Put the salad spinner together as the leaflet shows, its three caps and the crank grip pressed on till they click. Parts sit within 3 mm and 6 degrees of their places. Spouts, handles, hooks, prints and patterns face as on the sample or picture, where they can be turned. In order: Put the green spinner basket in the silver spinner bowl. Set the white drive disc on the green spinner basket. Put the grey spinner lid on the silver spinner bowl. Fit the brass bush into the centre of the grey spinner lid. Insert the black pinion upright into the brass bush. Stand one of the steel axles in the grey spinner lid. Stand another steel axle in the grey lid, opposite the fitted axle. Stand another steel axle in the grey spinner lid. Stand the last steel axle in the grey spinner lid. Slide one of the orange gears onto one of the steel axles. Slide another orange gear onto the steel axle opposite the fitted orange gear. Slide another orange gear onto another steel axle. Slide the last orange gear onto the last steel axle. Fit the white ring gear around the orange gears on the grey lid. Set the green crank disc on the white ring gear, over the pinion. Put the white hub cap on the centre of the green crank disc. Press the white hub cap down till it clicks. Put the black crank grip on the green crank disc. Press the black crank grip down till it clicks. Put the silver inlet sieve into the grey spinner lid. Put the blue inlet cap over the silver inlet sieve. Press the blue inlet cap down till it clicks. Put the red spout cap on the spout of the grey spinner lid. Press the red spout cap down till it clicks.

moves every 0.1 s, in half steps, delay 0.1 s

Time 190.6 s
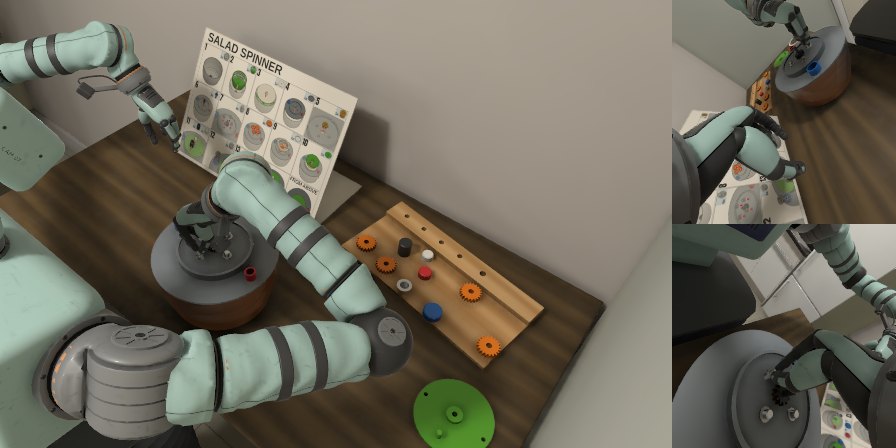C548 R450683397499600500408499539000t513534603i513548605m505537558e521665342 L423680460500600500412500548024t513486604i513436605m506464562e333649462

hold
R500500497
R501502498
hold
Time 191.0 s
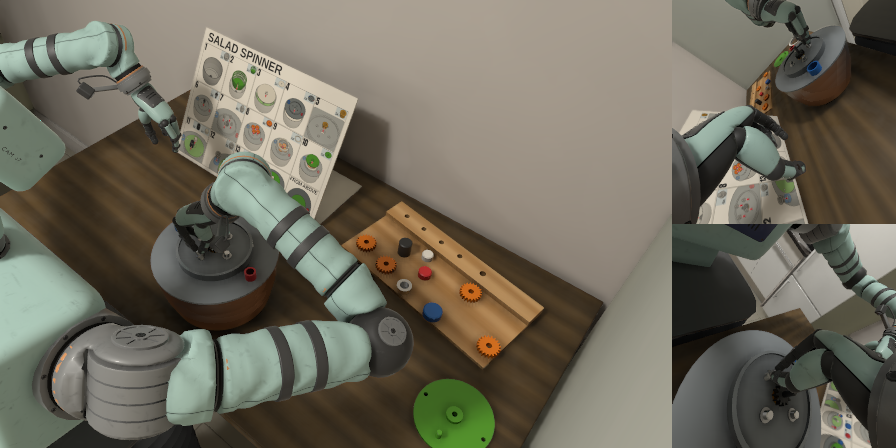C548 R450683397499600500408499539000t513535603i513547605m505537558e521665342 L423680460500600500412500548024t513486604i513436605m506464562e333649462

R500504497
hold
R502500494
R500498497
